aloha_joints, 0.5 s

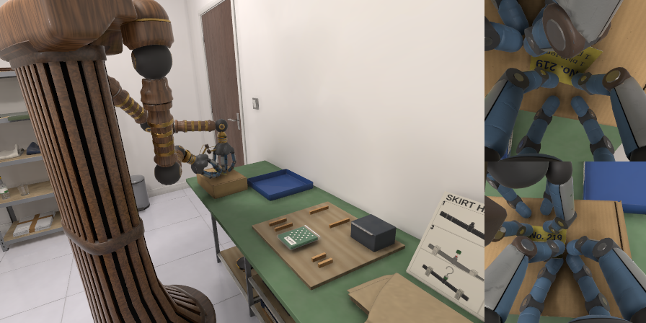R joints -71 11 24 81 -54 -73 -150, 625 100 115, 74 -27 -62, -65 -52 -56, 9, tips 0 -14 178, 15 2 179, 2 14 178, -17 -1 179. L joints 28 46 -79 71 45 -85 -14, 717 124 99, -2 1 -100, -59 81 2, 32, tips 0 26 179, 27 0 179, 0 -26 179, -26 0 179. Torso joints 539. Base. Camera -478 -1098 710, 71 63 -32, 64 -76 -8
[0.496, 0.804, -1.374, 1.237, 0.794, -1.492, -0.237, 0.17, 0.000, 0.026, 0.179, 0.027, 0.000, 0.179, 0.000, -0.026, 0.179, -0.026, 0.000, 0.179, -1.241, 0.188, 0.419, 1.418, -0.941, -1.270, -2.623, 0.04, 0.000, -0.014, 0.178, 0.015, 0.002, 0.179, 0.002, 0.014, 0.178, -0.017, -0.001, 0.179, 0.539, 0.000, 0.000, 0.000]

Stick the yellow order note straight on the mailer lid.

[0.492, 0.800, -1.376, 1.224, 0.792, -1.483, -0.240, 0.20, 0.000, 0.028, 0.179, 0.029, -0.001, 0.180, 0.001, -0.031, 0.181, -0.029, -0.001, 0.181, -1.262, 0.167, 0.403, 1.442, -0.936, -1.302, -2.604, 0.04, 0.000, -0.014, 0.178, 0.014, 0.002, 0.178, 0.001, 0.014, 0.178, -0.013, 0.000, 0.176, 0.538, 0.000, 0.000, 0.000]
